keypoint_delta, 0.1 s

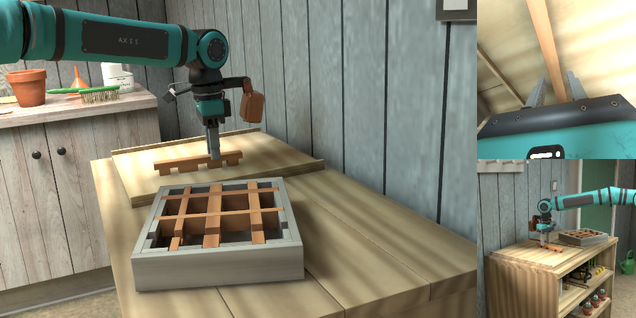R -79 298 1026, 0 100 0, -21 0 98, 42. Camera 348, -2 30 95, 100 8 0

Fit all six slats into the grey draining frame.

R500512500
